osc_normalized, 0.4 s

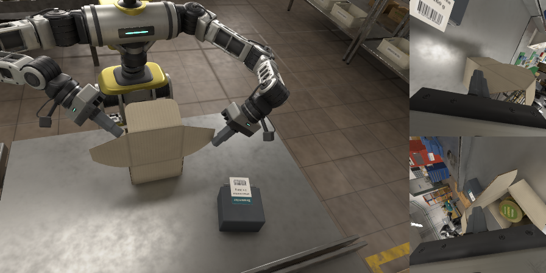R 470 -140 239, 54 61 -58, -42 -40 -81, 0. L 533 119 179, -6 -64 -76, -7 -76 64, 0. Base. Camera 940 -164 745, -57 34 -75, 39 91 12

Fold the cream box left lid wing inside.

[0.000, 0.000, 0.000, 0.000, 0.000, 0.000, 1.00, -0.143, -0.008, -0.009, -0.001, -0.001, -0.014, 1.00, 0.000, 0.000, 0.000]
